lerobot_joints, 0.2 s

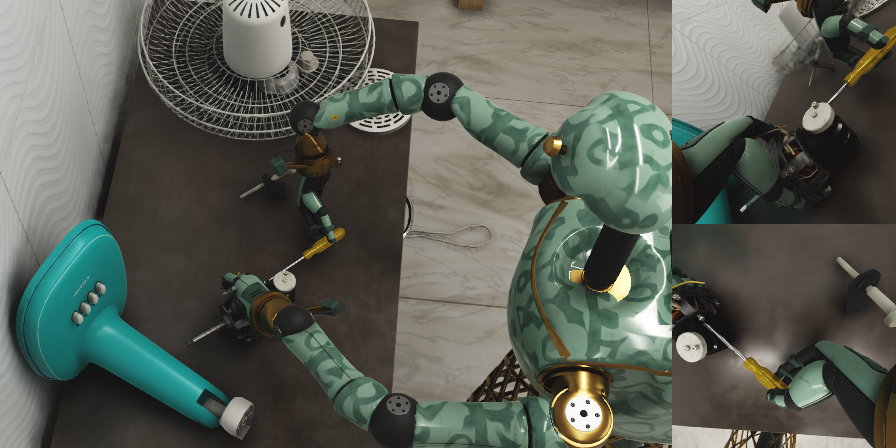R joints 98 37 55 54 145 79 -126, 423 -170 48, -50 78 -38, 32 -24 -92, 10, tips 13 26 105, 18 49 106, 4 49 105. L joints 92 10 73 62 92 29 -171, 531 -36 49, 13 -11 -99, -68 72 -17, 71, tips 4 1 103, 19 -84 106, 4 -81 105. Torso joints 568. Camera 373 714 1615, 2 -50 -86, -100 -9 3
{"right_j1.pos": 97.7, "right_j2.pos": 36.5, "right_j3.pos": 54.8, "right_j4.pos": 53.8, "right_j5.pos": 145.0, "right_j6.pos": 79.0, "right_j7.pos": -125.6, "right_grip.pos": 13, "right_thumb_x.pos": 13.0, "right_thumb_y.pos": 26.3, "right_thumb_z.pos": 104.6, "right_index_x.pos": 18.2, "right_index_y.pos": 49.2, "right_index_z.pos": 105.8, "right_middle_x.pos": 3.8, "right_middle_y.pos": 49.4, "right_middle_z.pos": 105.2, "left_j1.pos": 91.7, "left_j2.pos": 10.3, "left_j3.pos": 72.6, "left_j4.pos": 62.1, "left_j5.pos": 91.7, "left_j6.pos": 29.2, "left_j7.pos": -171.5, "left_grip.pos": 88, "left_thumb_x.pos": 3.6, "left_thumb_y.pos": 0.6, "left_thumb_z.pos": 103.5, "left_index_x.pos": 18.7, "left_index_y.pos": -84.4, "left_index_z.pos": 105.7, "left_middle_x.pos": 3.5, "left_middle_y.pos": -80.8, "left_middle_z.pos": 105.2, "t1.pos": 567.9}

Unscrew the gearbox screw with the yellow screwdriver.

{"right_j1.pos": 98.1, "right_j2.pos": 36.8, "right_j3.pos": 54.5, "right_j4.pos": 54.6, "right_j5.pos": 144.9, "right_j6.pos": 78.7, "right_j7.pos": -124.2, "right_grip.pos": 1, "right_thumb_x.pos": 15.4, "right_thumb_y.pos": 44.8, "right_thumb_z.pos": 98.1, "right_index_x.pos": 16.7, "right_index_y.pos": 36.5, "right_index_z.pos": 100.9, "right_middle_x.pos": 3.9, "right_middle_y.pos": 44.6, "right_middle_z.pos": 103.2, "left_j1.pos": 91.1, "left_j2.pos": 10.2, "left_j3.pos": 72.5, "left_j4.pos": 62.0, "left_j5.pos": 91.6, "left_j6.pos": 28.5, "left_j7.pos": -171.7, "left_grip.pos": 69, "left_thumb_x.pos": 14.6, "left_thumb_y.pos": -47.3, "left_thumb_z.pos": 93.6, "left_index_x.pos": 17.0, "left_index_y.pos": -53.6, "left_index_z.pos": 107.5, "left_middle_x.pos": 3.5, "left_middle_y.pos": -63.7, "left_middle_z.pos": 103.8, "t1.pos": 567.5}
